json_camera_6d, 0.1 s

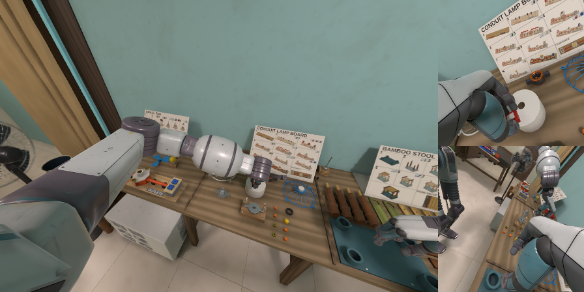R 551 317 463, 1 80 60, -91 -24 33, 27, tips 21 25 154, 22 91 155, 9 55 92. L 192 197 780, 1 80 60, -12 60 -79, 19, tips 22 -39 153, 34 -78 155, 9 -78 154. Base. Camera 1550, 0 -80 -60
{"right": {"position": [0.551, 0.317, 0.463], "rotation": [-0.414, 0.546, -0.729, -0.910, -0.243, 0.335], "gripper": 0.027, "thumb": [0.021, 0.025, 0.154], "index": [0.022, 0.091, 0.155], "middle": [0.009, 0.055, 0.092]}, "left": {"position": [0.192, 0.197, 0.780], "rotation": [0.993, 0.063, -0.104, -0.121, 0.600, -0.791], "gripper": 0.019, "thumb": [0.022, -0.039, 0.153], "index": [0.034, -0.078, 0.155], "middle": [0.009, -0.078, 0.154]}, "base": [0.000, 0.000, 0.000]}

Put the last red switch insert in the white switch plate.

{"right": {"position": [0.551, 0.316, 0.462], "rotation": [-0.412, 0.547, -0.729, -0.911, -0.240, 0.335], "gripper": 0.027, "thumb": [0.022, 0.025, 0.154], "index": [0.022, 0.091, 0.155], "middle": [0.009, 0.055, 0.092]}, "left": {"position": [0.139, 0.189, 0.788], "rotation": [0.999, 0.023, -0.036, -0.042, 0.603, -0.796], "gripper": 0.004, "thumb": [0.023, -0.056, 0.148], "index": [0.032, -0.069, 0.152], "middle": [0.008, -0.070, 0.151]}, "base": [0.000, 0.000, 0.000]}
